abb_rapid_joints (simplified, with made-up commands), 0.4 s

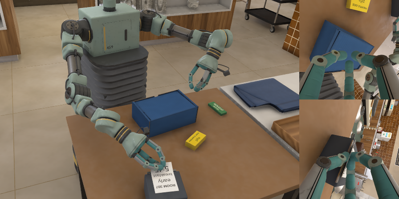R joints 61 18 -24 49 75 -51 7, 831 -207 86, 81 43 -40, 53 -22 82, 0, tips 0 -6 147, 6 5 146, -5 7 146. L joints 78 36 -53 83 -117 105 -19, 592 133 170, 12 -59 -80, 83 -38 41, 11, tips 0 14 146, 12 -7 147, -12 -7 146. Torso joints 264. Base. Camera 1371 -630 815, -69 46 -56, 53 84 4
T_ROB_R: MoveAbsJ [60.5,18.2,-23.8,49.1,75.0,-51.2,6.7], v10, fine, tool0;
T_ROB_R: g_MoveTo 0.0;
T_ROB_R: Set_thumb [0.0,-6.3,147.0];
T_ROB_R: Set_index [6.2,4.7,146.2];
T_ROB_R: Set_middle [-5.0,7.1,146.2];
T_ROB_L: MoveAbsJ [77.8,35.8,-53.4,82.9,-116.6,105.0,-19.2], v10, fine, tool0;
T_ROB_L: g_MoveTo 11.2;
T_ROB_L: Set_thumb [0.0,13.6,146.3];
T_ROB_L: Set_index [11.5,-6.7,146.7];
T_ROB_L: Set_middle [-12.2,-6.7,146.1];
Set_torso [264.3];
Set_base [0.0,0.0,0.0];

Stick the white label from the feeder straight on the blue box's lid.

T_ROB_R: MoveAbsJ [62.6,19.7,-24.7,54.5,73.5,-56.5,15.3], v80, fine, tool0;
T_ROB_R: Set_thumb [0.0,6.2,140.3];
T_ROB_R: Set_index [-5.8,-3.3,138.1];
T_ROB_R: Set_middle [5.8,-3.0,138.1];
T_ROB_L: MoveAbsJ [77.8,35.8,-53.3,83.0,-116.6,105.0,-19.1], v10, fine, tool0;
T_ROB_L: g_MoveTo 11.4;
T_ROB_L: Set_thumb [0.0,13.2,146.2];
T_ROB_L: Set_index [11.8,-7.1,146.7];
T_ROB_L: Set_middle [-12.6,-6.8,146.3];
Set_base [0.0,0.1,0.0];
